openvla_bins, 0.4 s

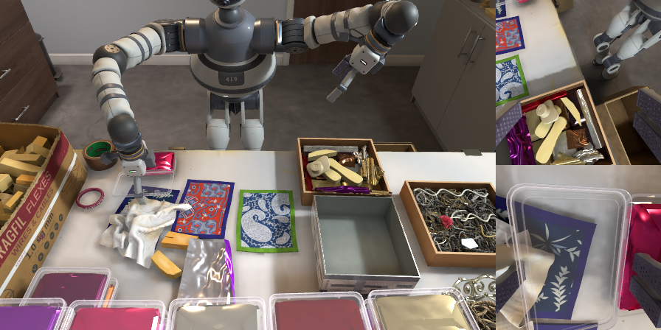R -293 54 990, -1 60 80, -7 -80 59, 115. L 232 -208 929, -46 51 72, 36 -64 68, 120. Camera 749, 0 -73 -68

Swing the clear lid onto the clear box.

127 102 116 128 128 128 244 128 128 128 128 128 128 255
